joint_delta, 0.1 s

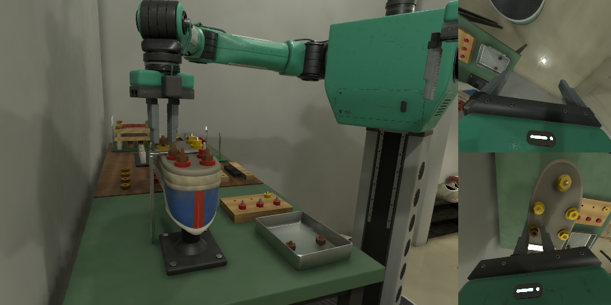R joints 94 30 -96 75 -86 86 139, 711 -182 194, 1 1 -100, -100 8 -1, 25. L joints 116 56 -102 121 107 -91 63, 474 252 295, -1 0 -100, 0 100 0, 110. Torso joints 635. Camera 1001 299 286, -68 -70 -21, -72 69 4

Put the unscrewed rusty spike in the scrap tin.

R501499499499500501583500
